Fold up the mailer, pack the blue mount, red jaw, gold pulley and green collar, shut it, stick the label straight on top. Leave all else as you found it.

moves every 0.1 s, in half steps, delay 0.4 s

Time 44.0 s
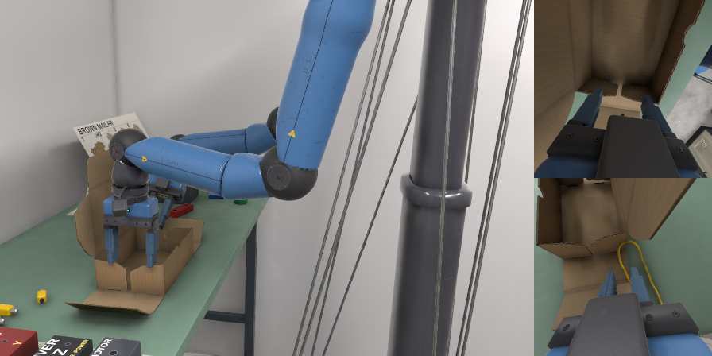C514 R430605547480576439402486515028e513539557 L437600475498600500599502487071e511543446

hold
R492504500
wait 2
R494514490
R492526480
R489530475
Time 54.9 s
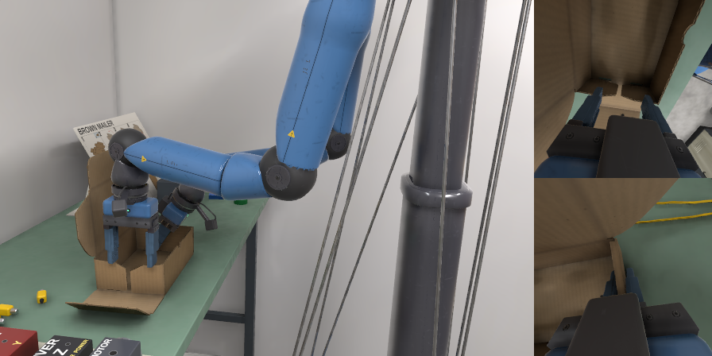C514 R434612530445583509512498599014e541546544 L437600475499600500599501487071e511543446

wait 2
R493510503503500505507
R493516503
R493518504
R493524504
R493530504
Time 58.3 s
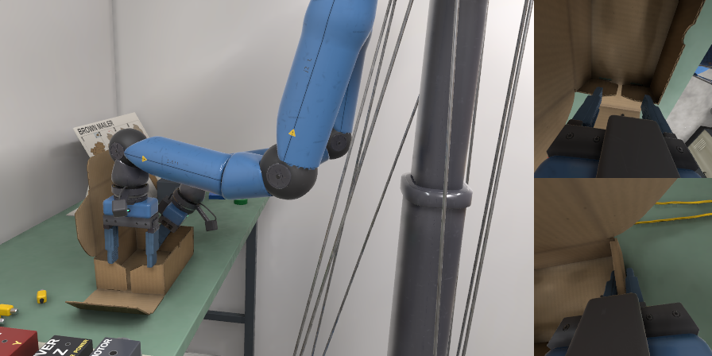C514 R434613530444583508512498599014e541545544 L437600475499600500599501487071e510543447

hold
R493536503505502503500
R493538503507502504500
R493540503507502504500
R493542503507502504500
R493542503507502504507
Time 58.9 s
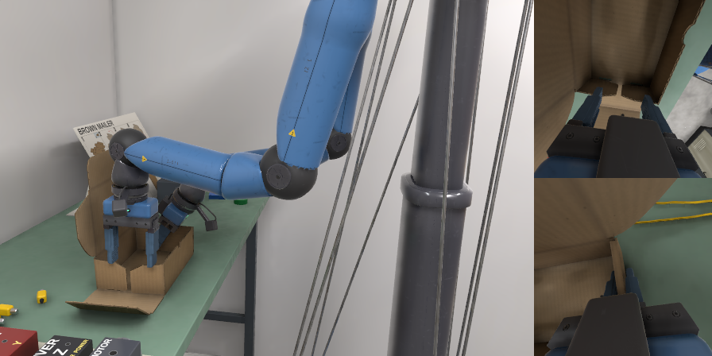C514 R434613530445583508512498599014e541545544 L437600475499600500599501487071e510543447

hold
hold
hold
hold
hold
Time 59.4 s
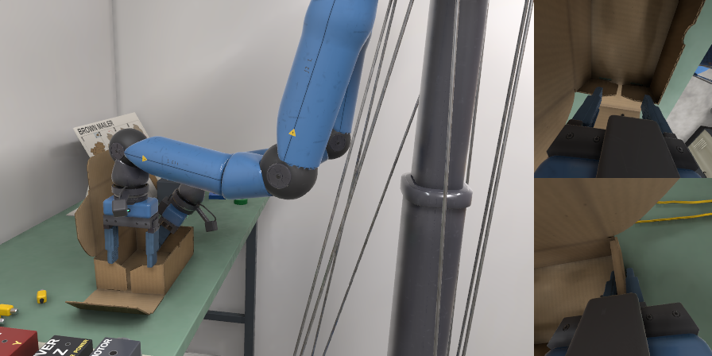C514 R434613530446583509511497599015e540545544 L437600475499600499599501487071e510543447

hold
R491524502503502507490 L501522506
R489510502500502508500 L501514513
R489508502 L504504511
L506490499502494500460
L510468474507464504460
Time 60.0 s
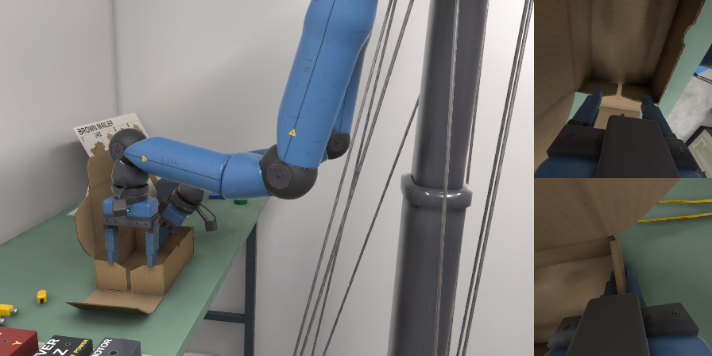C514 R434613530446584509511497599015e540545544 L437600476499600499599501487071e510543447

L511452445512432509460
L507464419512418509460
L496484404512416509468
L481500405513414507500
L469508413511412505500
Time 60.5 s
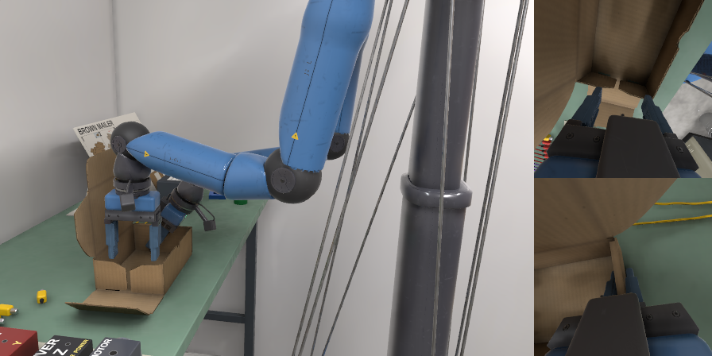C514 R433613530445583507511498599013e541546544 L438595473497600502600503506069e513544445

L455514421512412501500
L445520427513412499500
L449534439513420497500
L458550451513434497500
L474574469513462497500
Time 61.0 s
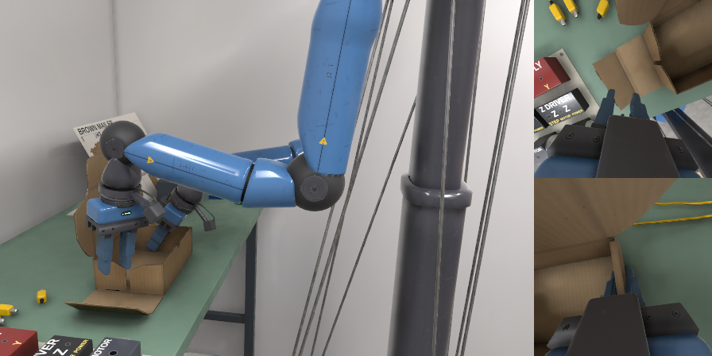C514 R433613530445583508511498599013e541545544 L434592449486599508564503577030e522545440

L491588494515488499500
L501562529521498505500
L505526559528498511500
R499510504 L506508569528498513500
L507502567526498512512
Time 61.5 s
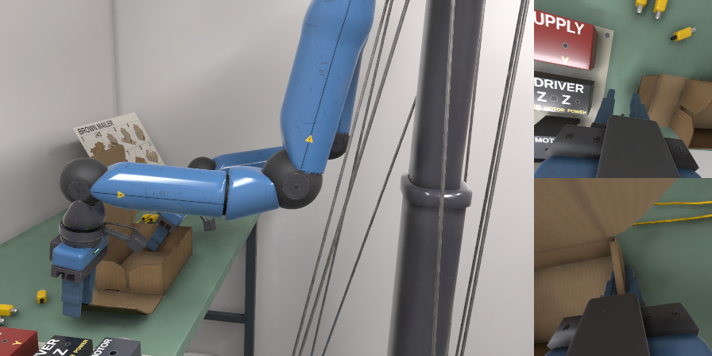C514 R433613530445583508511498599013e541545544 L424606436484598512512489599030e513544437

L506498553522498511500
L506490536518496510520
L500470533517496514500
L500458535515496516526
L500462545513494515500
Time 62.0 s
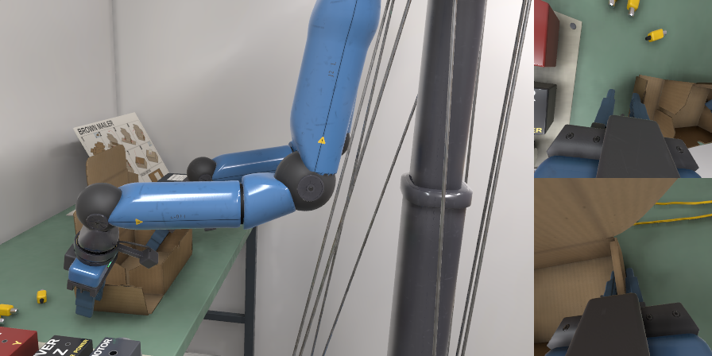C514 R433613530445583508511498599013e540545544 L425608448473590535511467594029e518545437

L502472554511492513500
L502480560511492513500
L502488562511494513493
L502496562507494514500
L505502559503494513485
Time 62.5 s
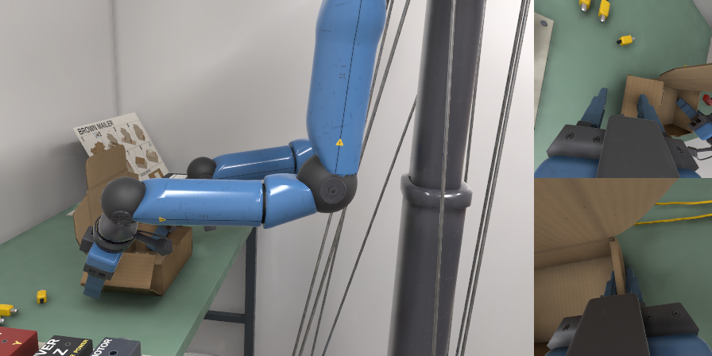C514 R433613530445583508512498599013e541545544 L426600459460580546511455589055e527546439

L504508552494496509500
L502514542485498503500
L502522527475500502500
L499528512467500502500
L500534508465502502500
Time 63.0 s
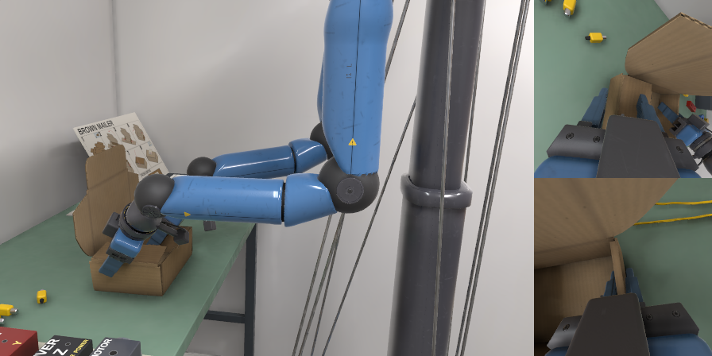C514 R433613530445583508512498599013e541545544 L427598475448571547511451586046e535545438

L500536508465502502500
L499532506469500501500
L497530503473500500490
L496528499480502499488
L497528493485502501480
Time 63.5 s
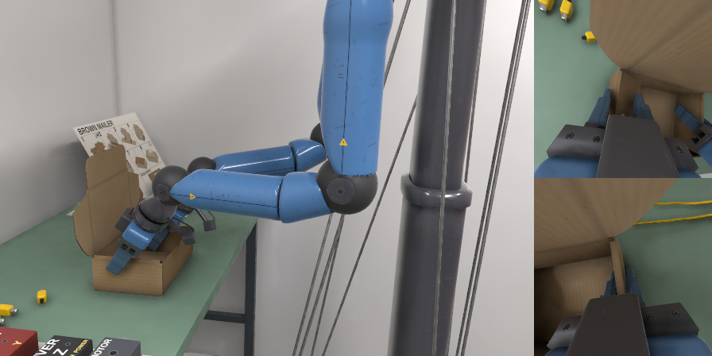C514 R433613530445583508512498599013e541545544 L428603480444579525512478597042e534545437

L496526491487500501500
L496522489488500499500
L498518491
L497520493496500499490
L499518496497498497490
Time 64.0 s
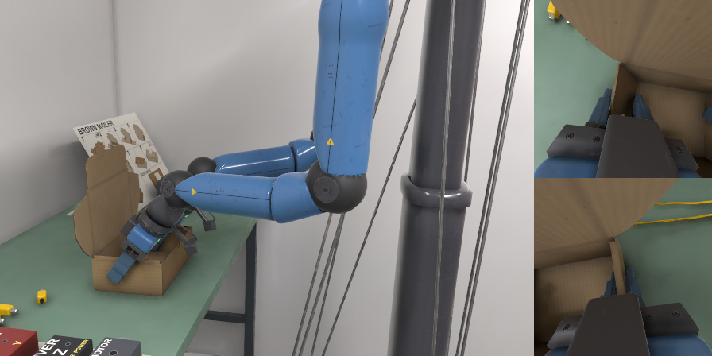C514 R433613530445583508512498599013e541545544 L428609479442581508512499599037e531546438

L498514500497498497490
L500512502497500497490
L500512502496500499491
L499512504496498499492
L499512504496498499492
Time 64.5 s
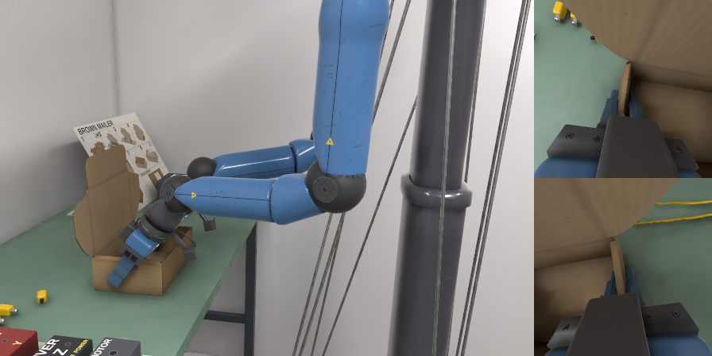C514 R433613530445583508512498599013e541545544 L427610477442581505512502599019e530546439

L499510504496498499492
hold
L499510504496500499500
hold
L499510504496500499507
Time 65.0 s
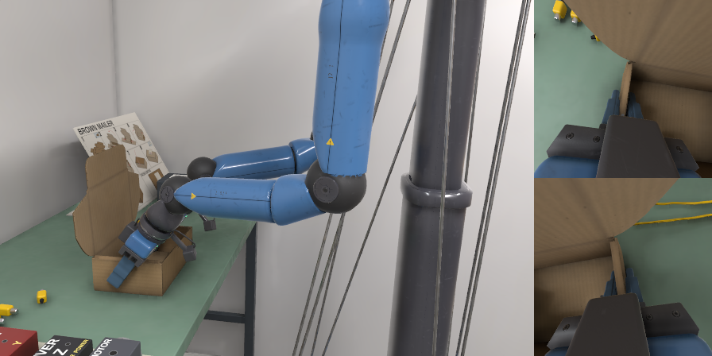C514 R433613530445583508512498599013e541545544 L427611477442581506512502599015e530546439

L498518500
L499526496
L499532496
L497536495
L497536497
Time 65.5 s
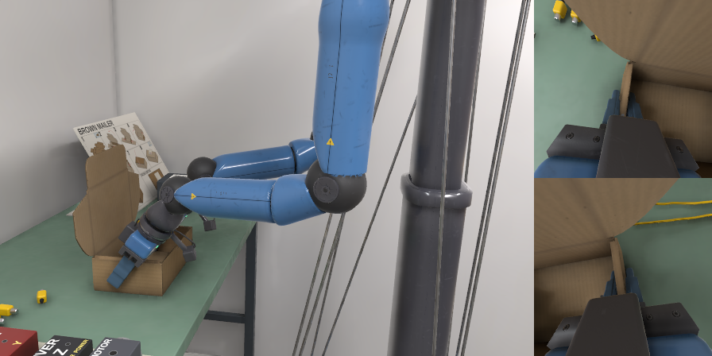C514 R433613530445583508512498599013e541545544 L427611477442581506513502599014e530546439

L497538497
L497540497495500503507
L495542497
L495542497495500505500
L495544497
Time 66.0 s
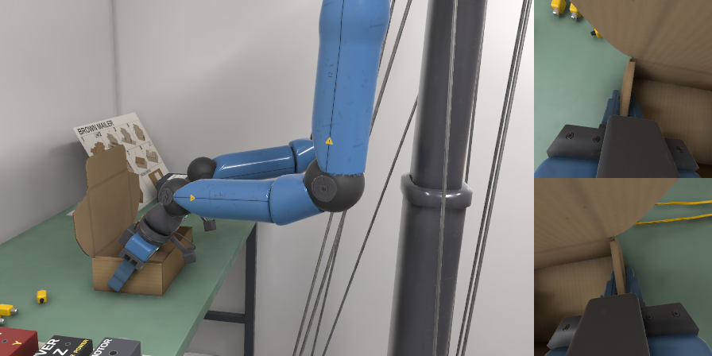C514 R433613530445583508512498599013e540545544 L427613476444582505512503599016e529545439

hold
L493542496494498509500
hold
L493542496
hold
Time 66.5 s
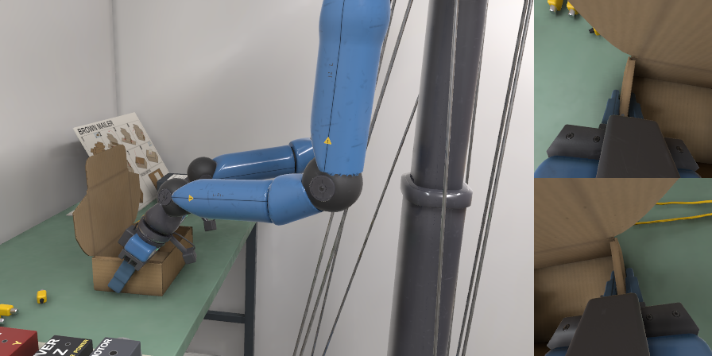C514 R434613530445583508512498599013e540545544 L428613477446584504513503599016e528545440

hold
L493522496496498509490
L493506496
L493496496
L492492498
L494492501496500507493
L494494499496500507493
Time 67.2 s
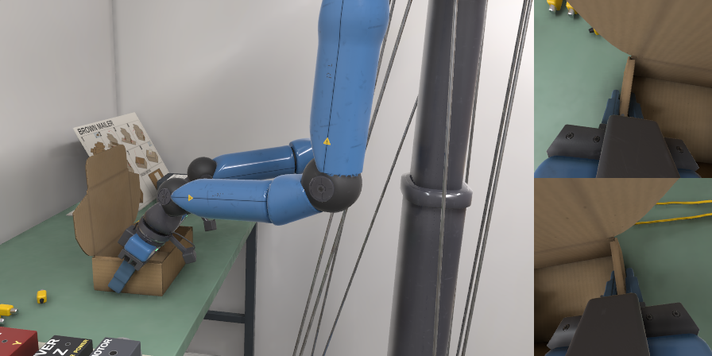C514 R434613530445583508512498599013e540545544 L428613476446584504513504599016e528546440

L494498499497500505493
L494500499495500505493
hold
hold
hold
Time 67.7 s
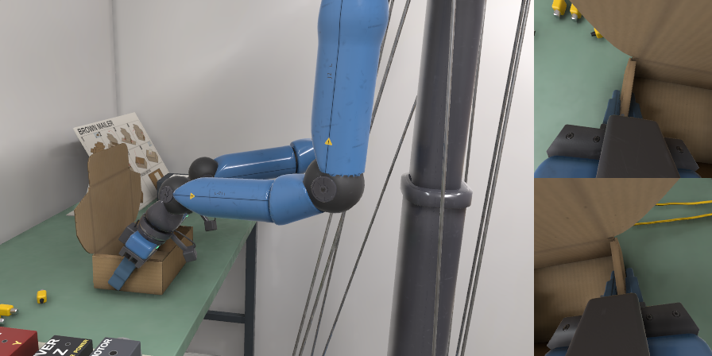C514 R434613530444582508512499599013e542546545 L428612476444583504512504599013e530546439

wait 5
L495508497497500505506
L495518497
L495520497
L495524495
L496528493
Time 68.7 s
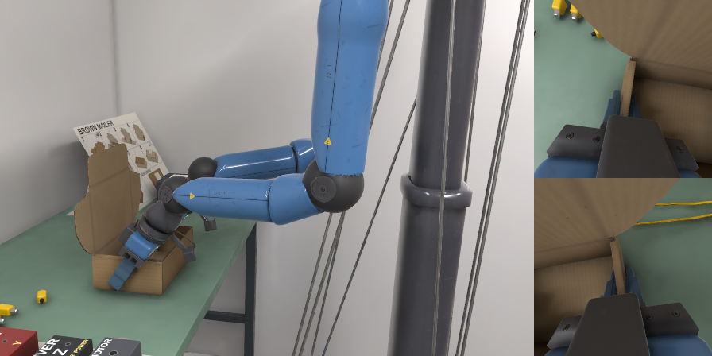C514 R433613530444582508512499599013e541545544 L428612476444583504512504599013e530546439

L496534493495498505506
L496538493
L496540493
L496542491
L496542491
